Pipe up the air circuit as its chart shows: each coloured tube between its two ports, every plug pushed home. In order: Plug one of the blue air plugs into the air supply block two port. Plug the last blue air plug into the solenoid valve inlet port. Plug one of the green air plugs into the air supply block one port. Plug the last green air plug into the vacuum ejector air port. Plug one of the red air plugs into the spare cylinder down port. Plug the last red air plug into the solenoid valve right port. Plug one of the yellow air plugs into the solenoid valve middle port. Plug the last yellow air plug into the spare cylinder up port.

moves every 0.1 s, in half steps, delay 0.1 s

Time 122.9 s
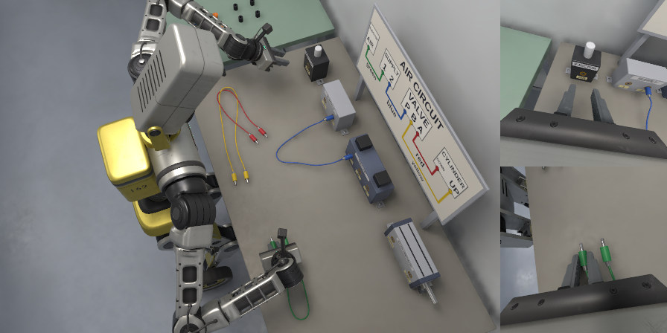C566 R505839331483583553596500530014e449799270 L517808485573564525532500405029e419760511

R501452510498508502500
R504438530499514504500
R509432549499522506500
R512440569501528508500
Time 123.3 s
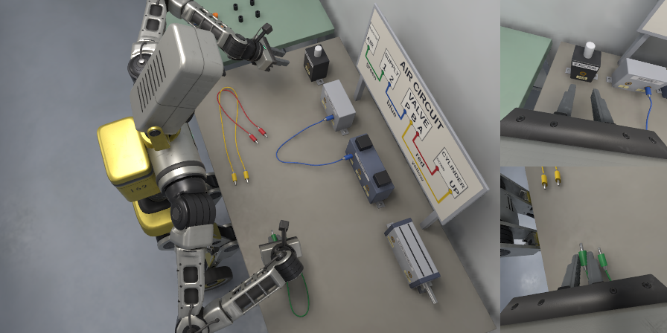C566 R506826337487583554598503519014e454798269 L517808485573564525532500405029e419760511

R515452585501532510500
R518470594503536510500
R519484598505536507500
R517494601507534507500e581502524
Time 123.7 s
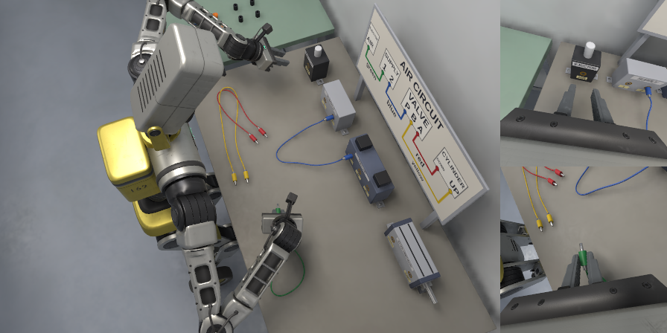C566 R509819357496582557599510494014e471794269 L517808485573564525532500405029e419760511

R519498600507534507500e578532547
R520500602507534509500e570562574 Le502492500
R518498603507534509500e561574596
R518498605505534507500
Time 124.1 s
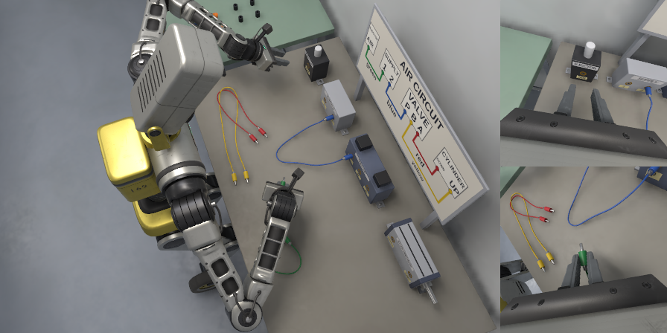C566 R513819379505579561594517470014e487805284 L517808485573564525532500405029e419759511

R520500604505536507500
R520498604505536507500
R518498603505534509500
R518500603505534509500
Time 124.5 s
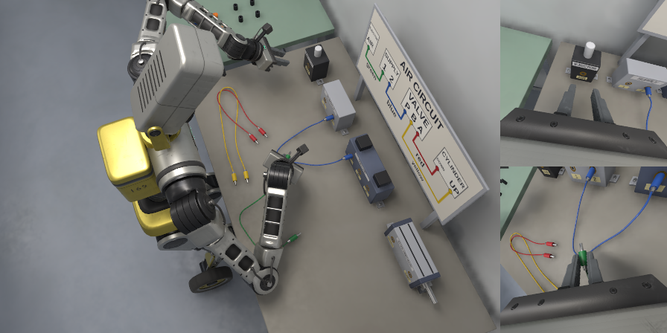C566 R517818401516578560581524447014e496816310 L517808485573564525532500405029e419759511

R518500603505534507500
R517500601505534507500
R517500601507534507500
R517500601507534507500e520480590
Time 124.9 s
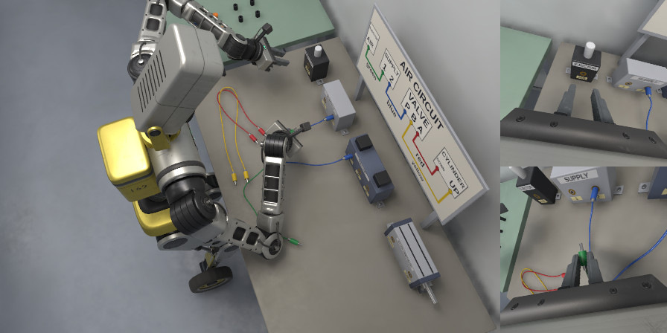C566 R521818424527577558563531429014e498819335 L517808485573564525532500405029e419759511

R519502600505534509500e540458579
R527508595505534509500e541450571
R536518588507534507500e534450562
R548532564507528505500e530458538
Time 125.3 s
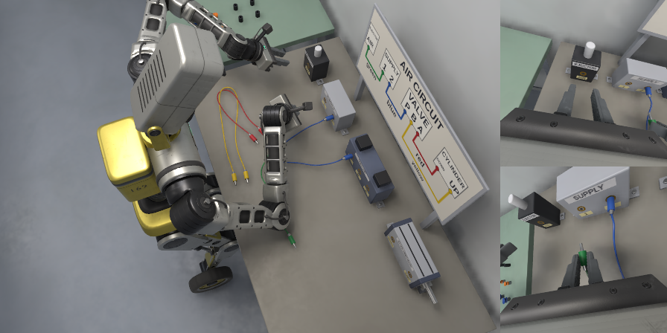C566 R526820445537577553541537417014e506809351 L517808485573564525532500405029e419758511

R558544538505522503500e527466516
R558540522505514503500e523470505
R551526517502508502500e521472503
R538514510e513480504
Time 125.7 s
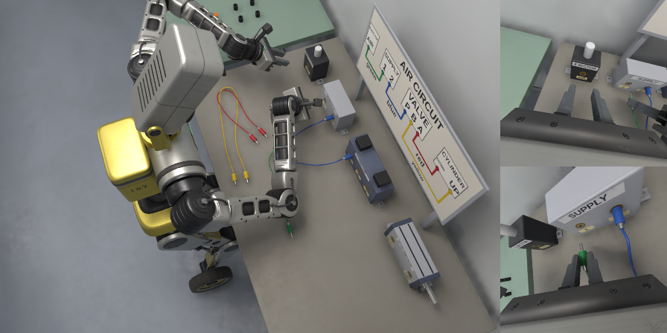C566 R538828451542576550530540414014e511802354 L517808485573564525532500405029e419759511

R525506506e507490503
R513502504502500500500
hold
hold
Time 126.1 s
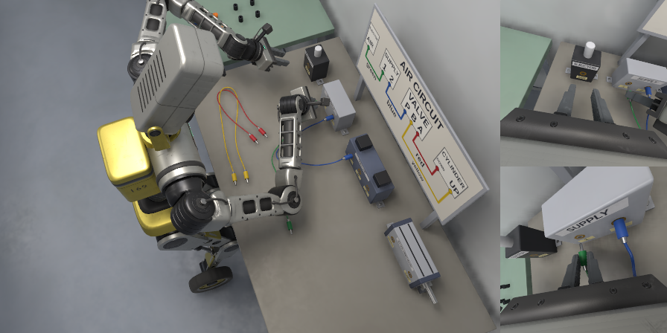C566 R542828452542576550530541414014e512801354 L517808485573564525532500405029e419759511

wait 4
R506500499
R512498500
R515498504
R515498506
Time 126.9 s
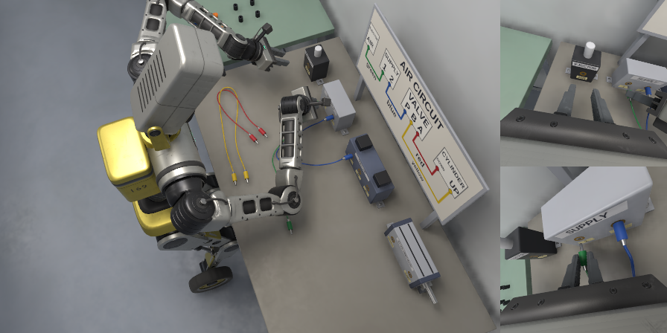C566 R544828452542576550530541414014e512800355 L517808485573564525532500405029e419759511

R515500504
R513500504
R509500503
hold
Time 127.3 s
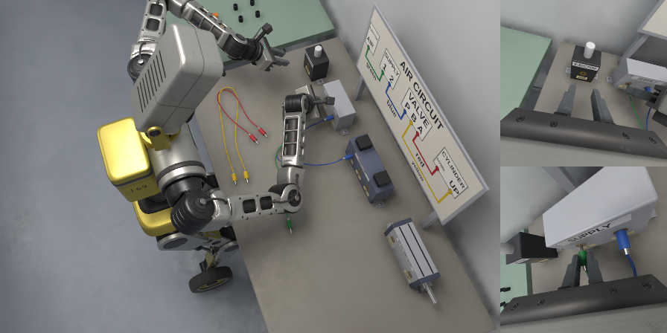C566 R546828453542576550530541414014e513799356 L517808485573564525532500405029e419759511

hold
R513500504
R521500505
R525500506
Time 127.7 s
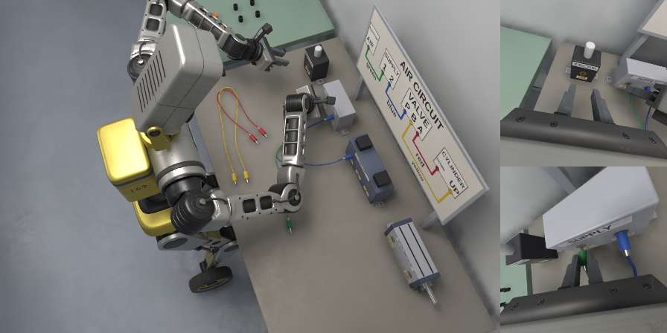C566 R547828454541576550530541414014e513798356 L517808485573564525532500405029e419759511

R526500508
hold
hold
R508500501
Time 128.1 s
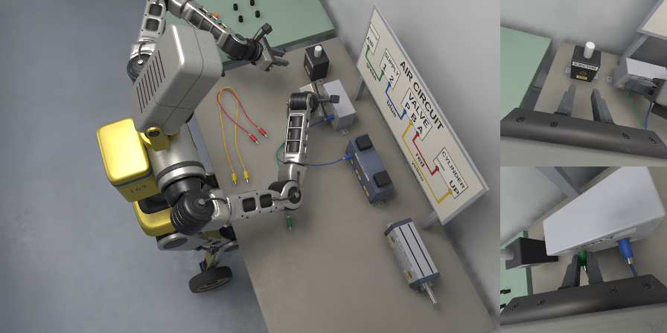C566 R549828454540577550530541414014e513798357 L517808484573564525532500405029e419759511

R500500498
R497500496
hold
hold
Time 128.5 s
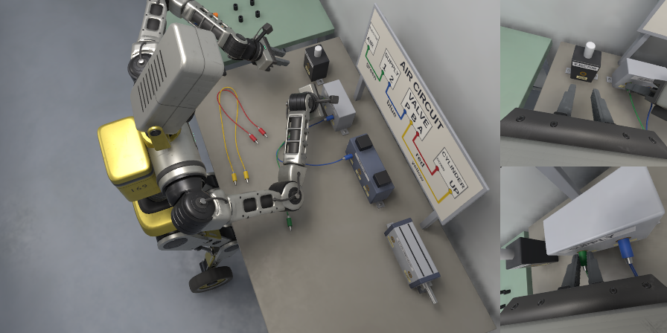C566 R549828454542576551530541414014e513798356 L517808485573564525532500405029e419759511

R498500498500500500516
hold
hold
hold
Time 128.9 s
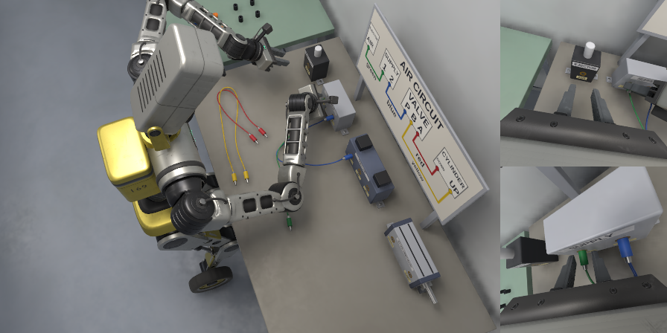C566 R548828454542576551530541414030e513798356 L517808485573564525532500405029e419759511

R500498498 L499500496
R492480489 L500502474500508500500
R484460476 L502504445500516500500
R468448464498502498500 L502504419500524500500
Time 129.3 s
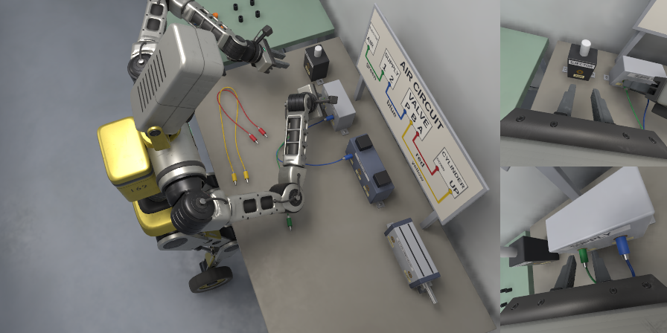C566 R546824451542576551530541414030e514798354 L517809479574564520527500404029e421759511

R459444456495502497500 L503506400500530498500
R480458432493500493500 L503506388500532498500e550506495
R508478408490500489500 L503506384500534498500e559504489
R523492397490502487500 L503506384500534498500e562506484
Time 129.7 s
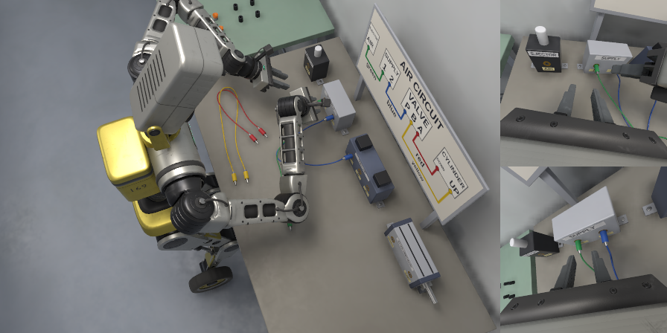C566 R542815437546575547532535412030e517797343 L518810455578563502503500400029e432760509

R525494397490502487500 L501506387498534498500e564508480
R527492397490502487500 L499508387498534498500e569504475
R527494395490502489500 L499508385500534498500
R527492395488502490500 L499506385500534498500
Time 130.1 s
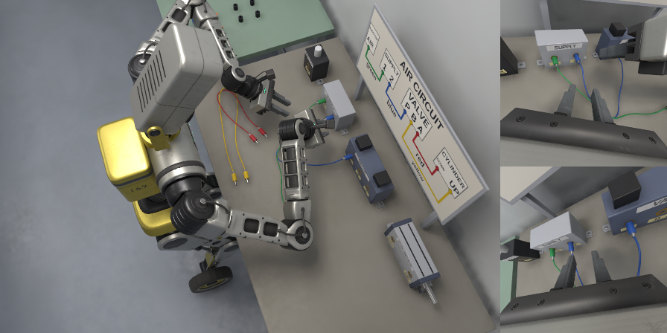C566 R548813414554574541533526409030e518796323 L518812430576562482477499403029e447762504

R527490397488502488500 L499506387498534498500
R525492399490502487500 L499508387498534498500e570504455
R525492397490502487500 L499506385500534498500
R527492397490502487500 L497506385500534498500
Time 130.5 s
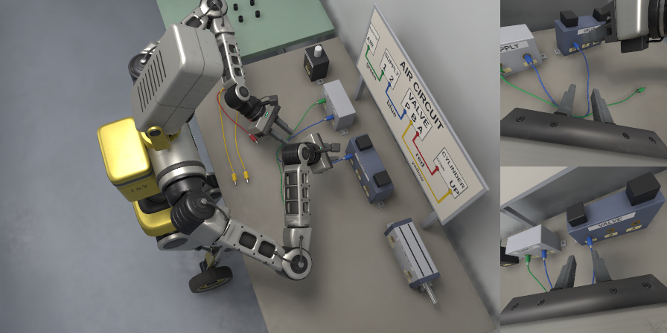C566 R554811391562571534534515407030e514791303 L518813405570561462453499412029e463764494

R525492399490502489500 L495508387500534500500e562506440
R525490399490502487500 L497506389500534498500e559498434
R524492403490502487500 L497506389498534498500e553498433
R522492416493502491500 L496508391498534498500e548500428
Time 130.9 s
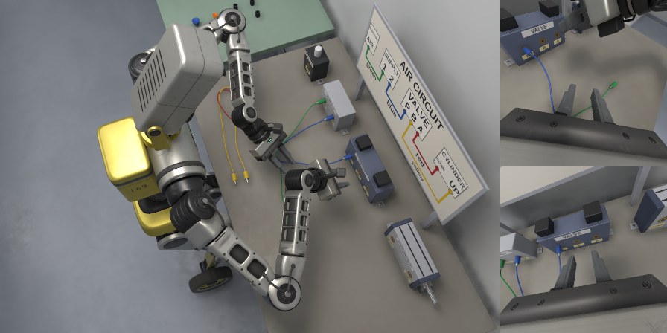C566 R559809369569567528534505406030e505783284 L518815380558560445432499427029e476765479

R518494429493502493500 L497514397500532498500e544498427
R514494445495502493500 L496526410500526498500
R508496462497500494500 L497538424498522500500
R505498481 L498544444498516500500
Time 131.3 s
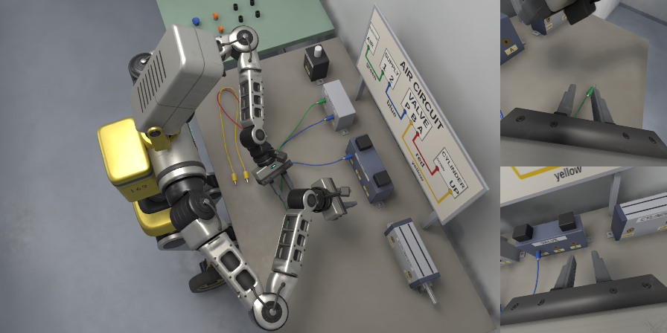C566 R562808357572564525533500406030e498776275 L517820359546559434418500442029e484768464

L498544460500510500500
L500536472500508500500
R500500500 L499522482e504508483
L499512494
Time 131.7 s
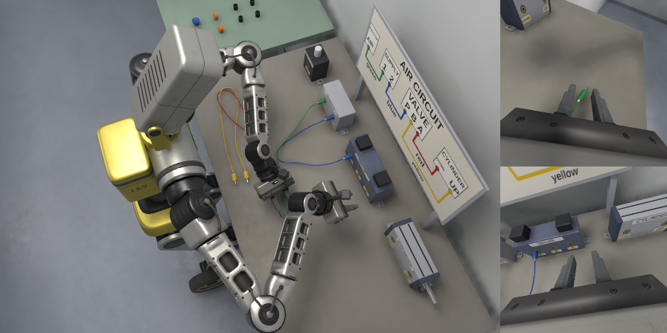C566 R563808356572564525533500406030e498775274 L517828352542559431415499448029e486773458

hold
hold
hold
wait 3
L503516493
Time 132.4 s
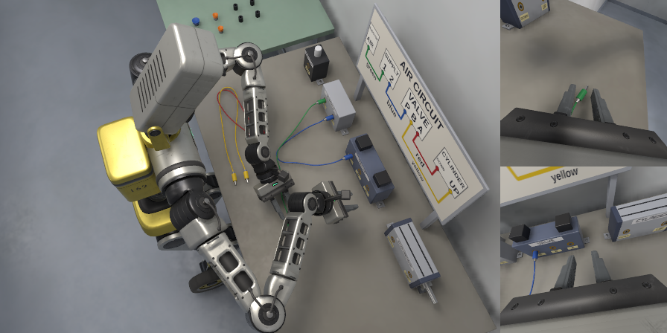C566 R563808356572564525533500406030e498775274 L517828352542559431415499447029e486773458

L506532489500502498500
L506538489
L507534491e490544489
L503526493
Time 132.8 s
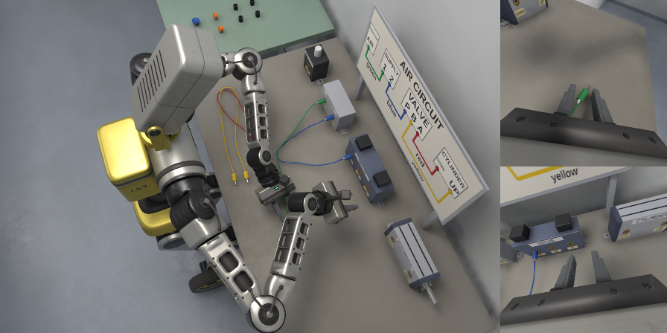C566 R563808356572564525533500406030e498775274 L518835350542559431414500448029e484780455

L502518498
L502510498
hold
hold
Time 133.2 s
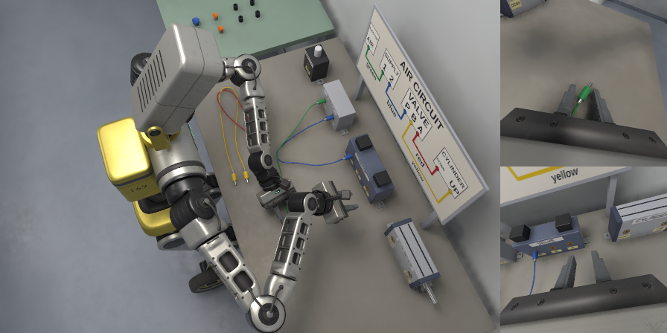C566 R563808356572564525533500406030e498775274 L519838349542559431414500448029e484783454

L500500500500500500470
hold
hold
hold
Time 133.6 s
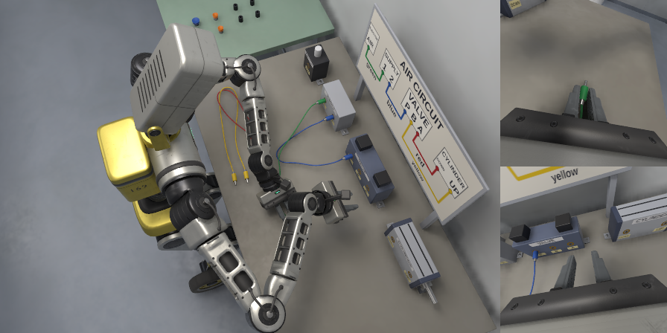C566 R563808356572564525533500406030e498775274 L519838349542559431414500448013e484783454

hold
hold
L501474504500496500500
L500448512500492500500
L501432534500486500500e501464534
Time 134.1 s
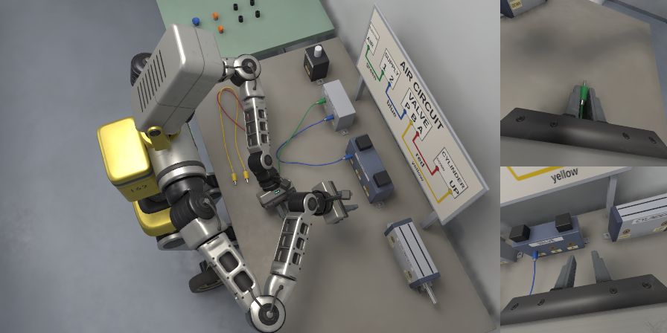C566 R563808356572564525533500406030e498775274 L519834350543558431416500447013e484781456

L503428558500480500500e494462552
L500436581500474500500e484470565
L500452595500470500500e473484573
L500472605500470500500e461498577
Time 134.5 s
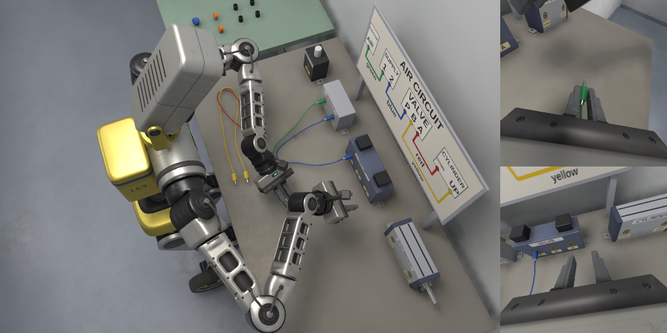C566 R563808356572564525533500406030e498775274 L519820364554559440425500433013e480774470

L501488611500470500500e453500578
L499498613500470500500e447504575
L499502613500470500500e440506572
L499502615500468500500e436502568
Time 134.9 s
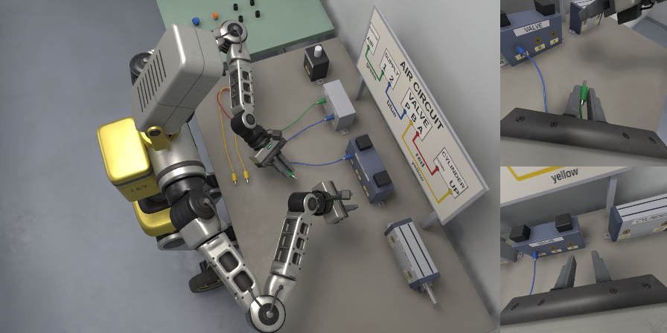C566 R563808356572564525533500406030e498775274 L518817388566558453442500418013e469775486

L497502616500468502500e433496563
L497502614500470502500e428494559
L499500613500470500500e417512553
L497500614500470500500e406528547
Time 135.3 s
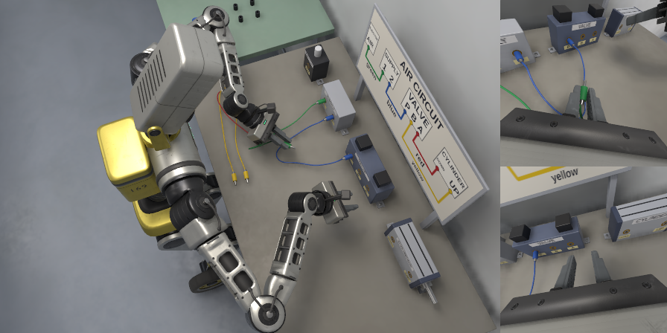C566 R563808356572564525533500406030e498775274 L518817413575559470463500407013e452775500

L495502614502470500500e403530539
L497502614502470500500e410514532
L497502614500470500500e417496527
L495500614500470500500e425482524
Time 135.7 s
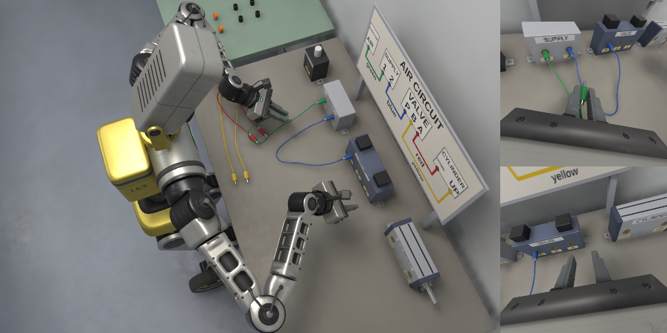C566 R563808356572564525533500406030e498775274 L517817439580559487485500401013e432778507

L495500616500470500500e432474518
L495500614500470500500
R500500500 L495502614502470500500
L501506613502470500500
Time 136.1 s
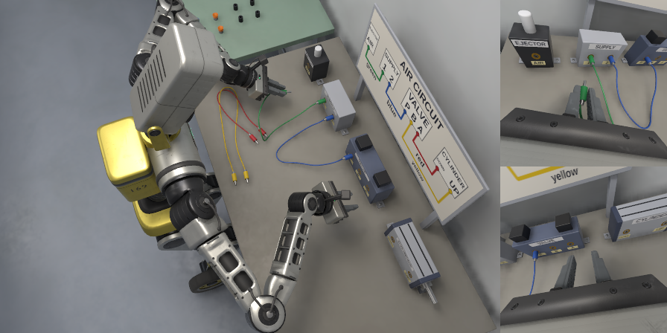C566 R563808356572564525533500406030e498775274 L515817464581559506507500400013e418773510

L508510606500470500500
L515516571500478500500
L522520535500486500500
L527522518500492500500e519538491
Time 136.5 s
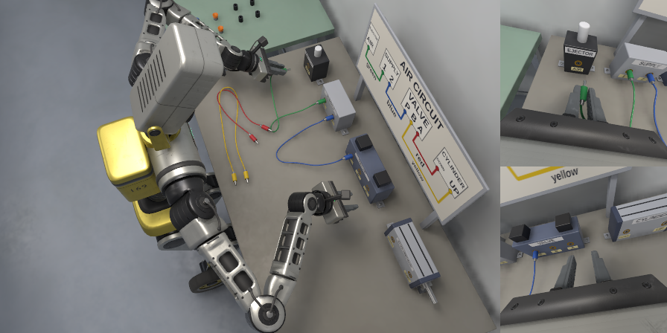C566 R563808356572564525533500406030e498775274 L517820483578559521525500403013e416773510

L530522514500494500500e509568482
L529524518500492500500e506580475
L538524521500492500500e514574472
L541518518502494500500e520564471
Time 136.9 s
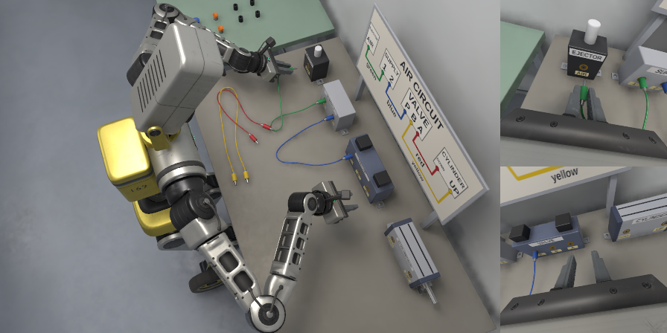C566 R563808356572564525533500406030e498775274 L524825487577559525531500405013e419788505

L534510511e521542479
L521502507
L510498502500500498500
hold
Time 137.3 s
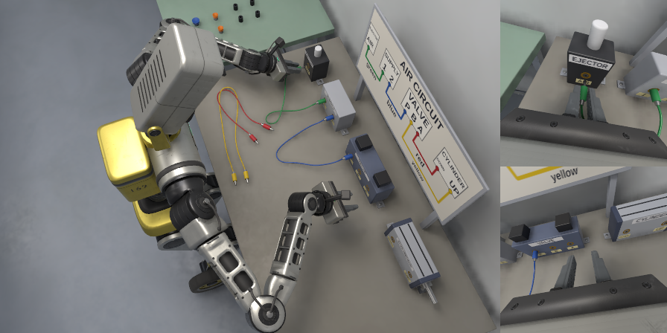C566 R563808356572564525533500406030e498775274 L530827489576559527533501406013e422794502

hold
hold
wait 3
L505500503500500502500
L509500505498500502500
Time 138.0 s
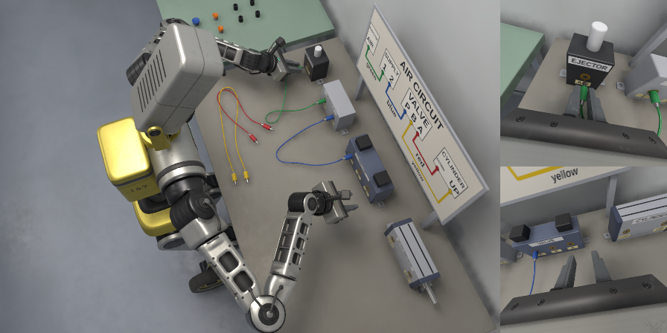C566 R563808356572564525533500406030e498775274 L530827489576559527533500406013e422794502

L511502504
L511500504
L511500504
L510500502
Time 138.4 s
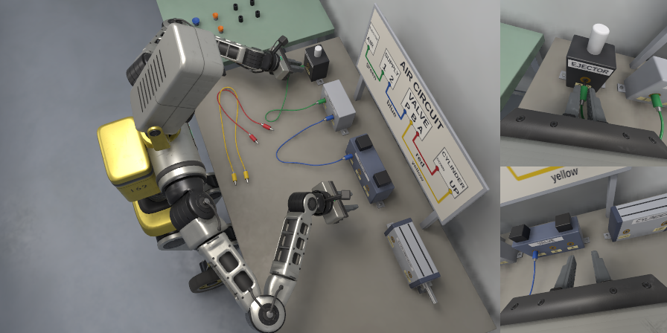C566 R563808356572564525533500406030e498775274 L533827490576560526533500406013e424794502

L507500503
L504500501
hold
hold
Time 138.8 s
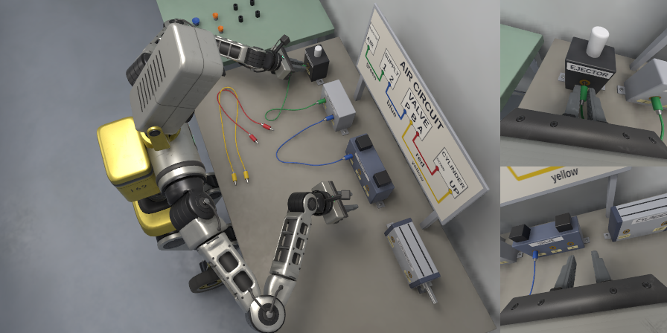C566 R563808356572564525533500406030e498775274 L534827490576560526533500406013e425794502

L509500503
L515500506
L519500507
L517500507
L522500509
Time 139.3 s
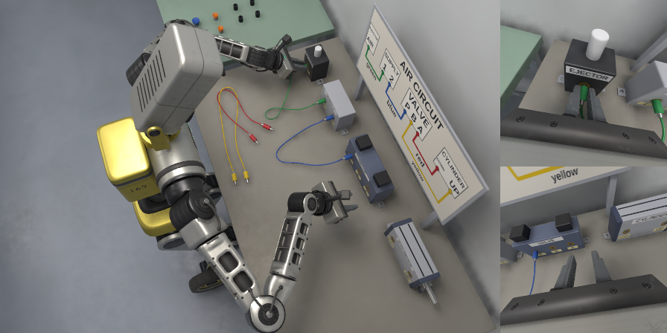C566 R562808356572564525533500406030e498775274 L535827491575560526533500406013e427794501

L524500509
L517500507
L515500506502500498500
L507500503
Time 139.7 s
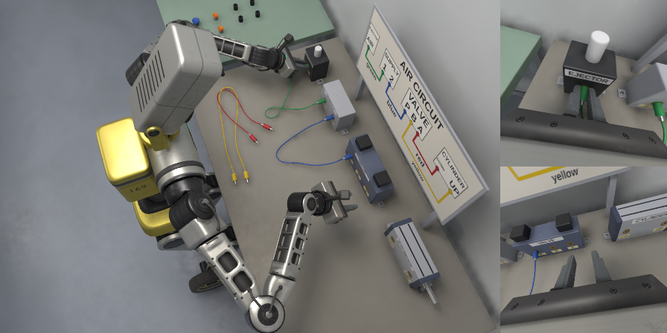C566 R562807356572564525533500406030e498775274 L536827491575561526533500406013e428795501

L496500501
L496498499
L496498499
hold
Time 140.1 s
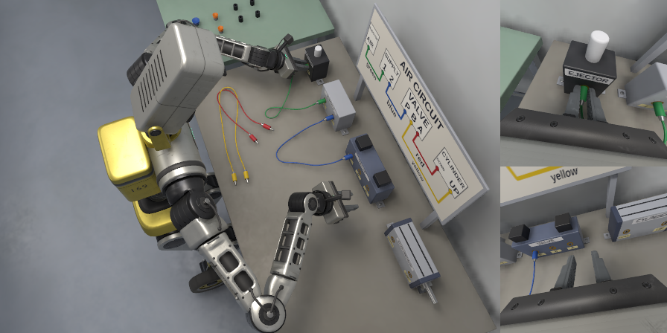C566 R563808356572564525533500406030e498775274 L536827491576560526533500406013e427795501

hold
L496498499500498500516
hold
L496498499500500500500
hold
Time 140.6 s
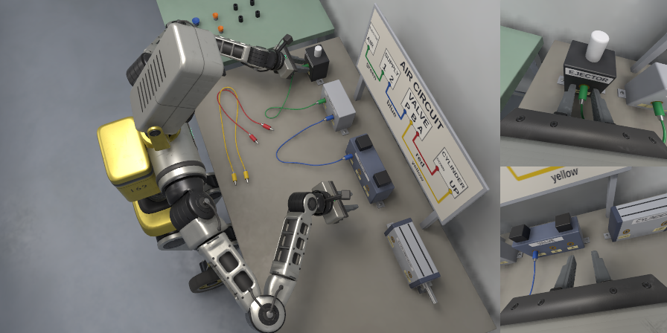C566 R563808356572564525533500406030e498775274 L536827491575560527533500406029e427795501

R493502509498502500500 L496490499
R480504525498504502500 L485470496
R464506546500508502500 L470452490500504500500
R453506562500510502500e543548560 L453440483500510500500
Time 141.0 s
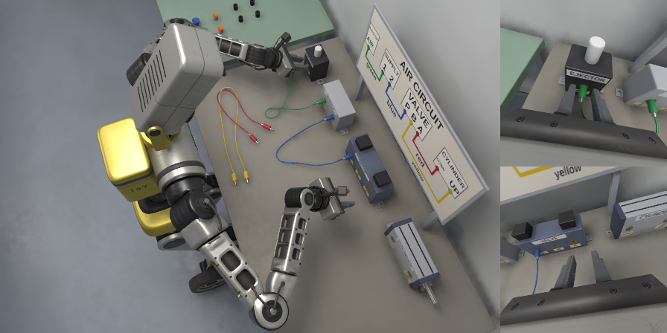C566 R558809361572565523530500405030e502780279 L532821490576560526532500405029e424792503

R444508571499512504500e552552579 L446442478500518500500
R441508576499512504500 L450456477500528500500
R439508580501512504500e551544608 L461468480500532500500
R439510580501514506500e554518613 L467476483500528500500
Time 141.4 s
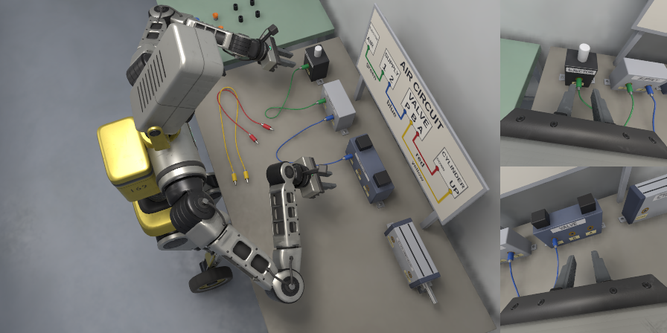C566 R545810378572567516521501402030e513791299 L522811485579560512514500401029e412781508

R439510578499514506500e552496620 L476480485498522500500
R439508578499512504500e547482620 L482486491498516500500
R439508578499512504500e539468624 L489492494500510500500
R439510578499512506500e536434628
